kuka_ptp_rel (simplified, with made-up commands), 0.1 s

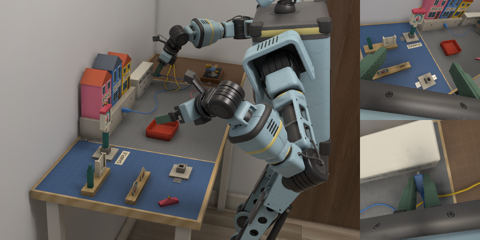R joints 73 59 -71 99 58 -67 43, 546 -358 54, 44 -1 -90, -1 -100 0, 13. L joints -22 49 74 119 -67 87 -28, 277 495 273, 68 -54 -50, -56 -82 12, 110. Torso joints 505. Base. Camera 41 1706 836, 16 -89 -43, -97 -21 7

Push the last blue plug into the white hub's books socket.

R: PTP_REL {A1 0.48, A2 -0.48, A3 -0.65, A4 -1.12, A5 -0.16, A6 1.07, A7 -0.20}
R: GRIP(0.5)
L: PTP_REL {A1 -0.03, A2 -0.05, A3 0.00, A4 0.04, A5 -0.02, A6 0.02, A7 0.00}
